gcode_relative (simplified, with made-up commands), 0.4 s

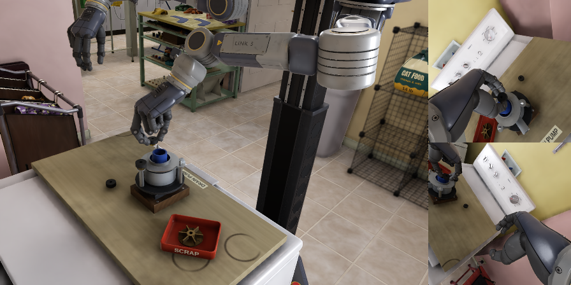R 484 -325 272, 0 0 -100, 88 47 0, 46, tips 15 17 124, 23 77 125, 6 77 125, -10 40 66, -22 39 59. L 505 -24 176, 1 0 -100, -95 32 -1, 18, tips 15 -30 124, 24 -63 125, 6 -63 125, -10 -42 56, -22 -42 51. Base. Camera 913 550 567, -64 -59 -49, -71 70 7

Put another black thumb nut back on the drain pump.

T1 G91 G1 X0.0 Y0.0 Z0.0 A0.0 B0.0 C0.0 S46.0
T2 G91 G1 X-24.9 Y-17.0 Z-13.9 A0.1 B0.0 C3.9 S3.0
